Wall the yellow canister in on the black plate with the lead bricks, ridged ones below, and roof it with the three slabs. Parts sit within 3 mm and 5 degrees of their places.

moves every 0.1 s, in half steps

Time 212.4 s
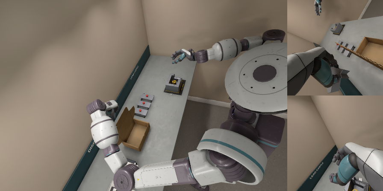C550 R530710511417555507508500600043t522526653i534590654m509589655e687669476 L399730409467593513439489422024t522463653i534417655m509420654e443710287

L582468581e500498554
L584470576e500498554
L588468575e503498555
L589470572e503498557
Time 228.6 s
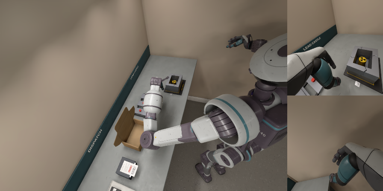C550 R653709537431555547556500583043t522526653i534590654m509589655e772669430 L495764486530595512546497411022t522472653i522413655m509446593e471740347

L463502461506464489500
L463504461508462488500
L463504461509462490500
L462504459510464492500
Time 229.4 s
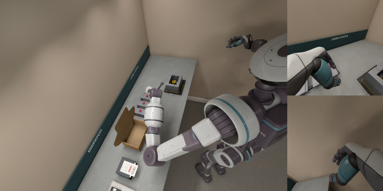C550 R653709537431555547556500583043t522526653i534590654m509589655e772669430 L480764471529586542585497447022t522472653i522413655m509446593e476746322

L465504462511464496500e527522455
L465506462511464496500e530524458
L465506462514462497500e536530462
L467508461514462497500
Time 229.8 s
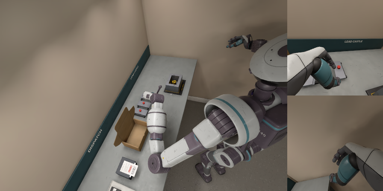C550 R653710537431555547556500583043t522526653i534590654m509589655e772669430 L472765463519580557596498471022t522472653i522413655m509446593e482751313

L469508461513462499500
L468506463513462499500
L469510465513462499500
L469514465513462501500
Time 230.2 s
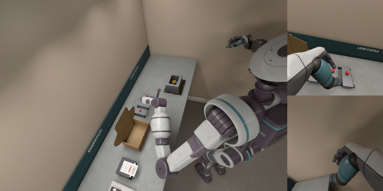C550 R653709537431555547556500583043t522526653i534590654m509589655e772669430 L464766455503574567600498498022t522472653i522413655m509446593e493759308

L469514465514462503500
L471518466514464503500e563542492
L475522469512466504500e559538498
L479530474510470504500e556534501
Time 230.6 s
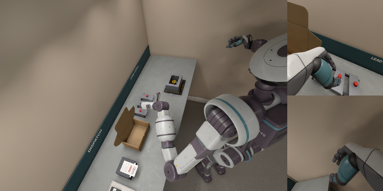C550 R653709537431555547556500583043t522526653i534590654m509589655e772669430 L458769449486568572598499520022t522472653i522413655m509446593e506768306

L482536481508476503500e550530501
L489532489505484502500e536520503
hold
hold
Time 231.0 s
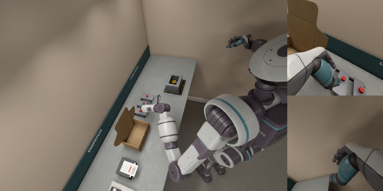C550 R653709537431555547556500583043t522526653i534590654m509589655e772669430 L455774446476564573595500531022t522472653i522413655m509446593e513772306

hold
L500502500
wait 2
L499500503
L495506519
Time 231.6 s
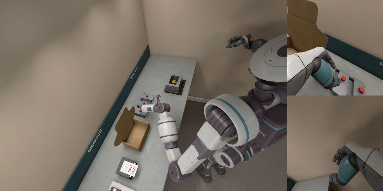C550 R653709537431555547556500583043t522526653i534590654m509589655e772669430 L455774446476564573595500531022t522472653i522413655m509446593e513772306

L491514536
L488528546
L486540546498498501500e502510542
L488546539e502508536
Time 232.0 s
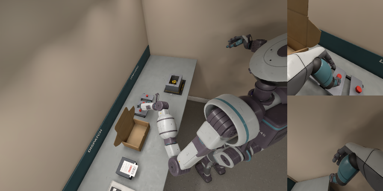C550 R653709537431555547556500583043t522526653i534590654m509589655e771669430 L452780456475565572595500532022t522472653i522413655m509446593e513774314

L490542534
L493538525
L495526519
L497516510
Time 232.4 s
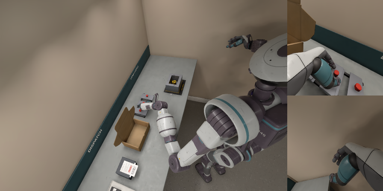C550 R653709537431555547556500583043t522526653i534590654m509589655e772669430 L450788461475565572595500532022t522472653i522413655m509446593e514775320

hold
L500500500
Lt499497500i500502500
Lt500494500i501505500
Lt500494500
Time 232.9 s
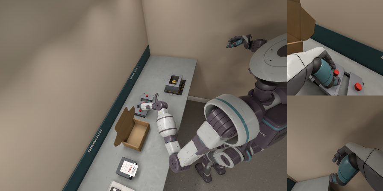C550 R653709537431555547556500583043t522526653i534590654m509589655e771669430 L450788461475565572595500532017t522468653i523416655m509446593e515776320

Lt500494500i501505500
Lt499495500i500505500
Lt499496500i500505500
Lt500495500i500505500
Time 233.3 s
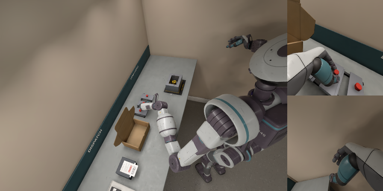C550 R653709537431555547556500583043t522526653i534590654m509589655e772669430 L450788461475565572595500532008t521462654i523422655m509446593e515776320

Lt500495500i500505500
Lt501494498i501506498
Lt502482494i503518494m500500497
Lt503470488i505529487m500501496
Lt504467487i506532486
Lt504467487i506533486m500500496
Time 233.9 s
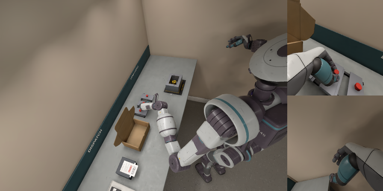C550 R653709537431555547556500583043t522526653i534590654m509589655e772669430 L450788461475565572595500532004t521459653i524424654m509446589e515776320

L500498500m500500496
L500496500m500500496
L500494500m500500496
L500490500
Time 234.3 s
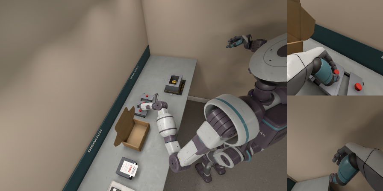C550 R653709537431555547556500583043t522526653i534590654m509589655e772669430 L450788461476565572595500532004t521459653i525424655m509446584e515776320

L500488500m500500496
L499484498
Lm500499497
hold
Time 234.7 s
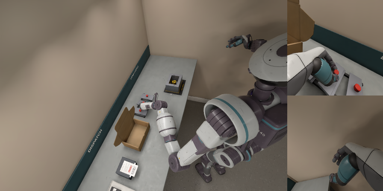C550 R653709537431555547556500583043t522526653i534590654m509589655e772669430 L450787461476565572595500532003t518459653i525424655m509446580e514776320

L503490497t508468487m500499498
hold
hold
hold
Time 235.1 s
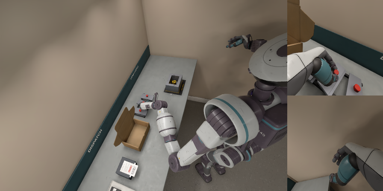C550 R653709537431555547556500583043t522526653i534590654m509589655e772669430 L450786461476565572595500532003t518458652i525424655m509445579e514776320

Lt510468487m500499500
L503494497
L502494495
hold
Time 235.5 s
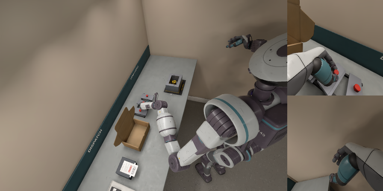C550 R653709537431555547556500583043t522526653i534590654m509589655e772669430 L450786461476565572595500532004t518458652i525424655m509444579e514776320

Lt512468487
hold
hold
L503482497e490494497
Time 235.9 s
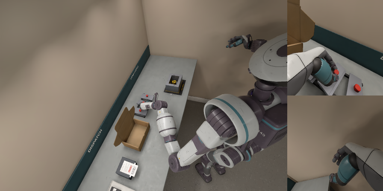C550 R653709537431555547556500583043t522526653i534590654m509589655e772669430 L450786461476565572595500532004t518459652i525424655m509444579e514776320

L504468499
L506450500
L514444503
L533440513e496500523
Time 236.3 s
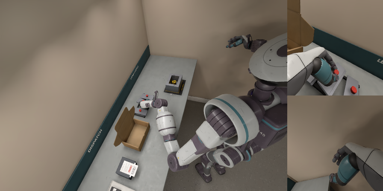C550 R653709537431555547556500583043t522526653i534590654m509589655e771669430 L451778461476565572595500532004t518459652i525424655m509444579e513775322

L555444523t513468487e505506535
L574450535501502502500e519514546
L588458542e529518555
L597464547e536518563
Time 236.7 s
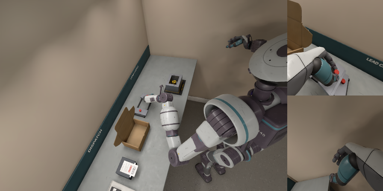C550 R653710537431555547556500583043t522526653i534590654m509589655e771669430 L463770467476565572595500532004t520459653i525424655m509444579e516777331

L599466549e541516565
L601472548e546516566
L601474548e546514566
L602474550e548512567
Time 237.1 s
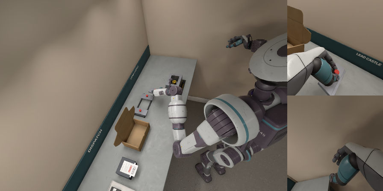C550 R653710537431555547556500583043t522526653i534590654m509589655e771669430 L485764479475565572595501532004t521459653i525424655m509444579e525780345

L602474550e550508566
L601474548e544504566
L598476547502502499500e513492566
L593476544e506490562
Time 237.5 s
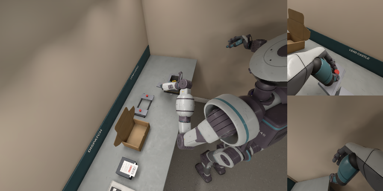C550 R653710537431555547556500583043t522526653i534590654m509589655e771669430 L506760490476565572595501531004t521459653i525424655m509444579e532781359

L583476540e521492558
L574480533e537496550
L565482528e536496542
L552484522e529496534
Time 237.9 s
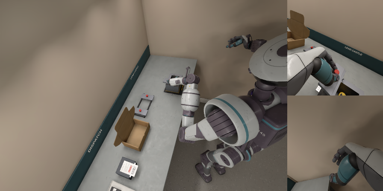C550 R653709537431555547556500583043t522526653i534590654m509589655e771669430 L521757498476564573595500531004t521459653i525424655m509444579e538780370

L539486517e521498526
L520490507
L507492501t511467486
hold
